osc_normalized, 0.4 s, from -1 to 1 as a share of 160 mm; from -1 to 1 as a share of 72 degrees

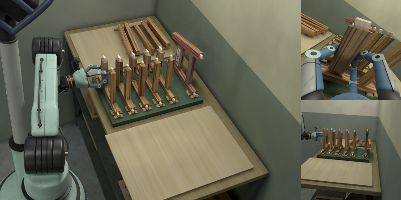R 339 499 149, 100 4 0, 4 -100 -1, 35, tips 0 -42 147, 9 15 141, -7 15 140. Base. Camera -34 -730 1315, 31 62 -72, 92 -39 7

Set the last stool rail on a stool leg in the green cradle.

[0.000, -0.015, -0.048, 0.003, -0.007, -0.007, 0.71, 0.000, 0.000, 0.000, 0.000, 0.000, 0.000, 0.000, 0.000, 0.000, 0.000, 0.000, 0.000]
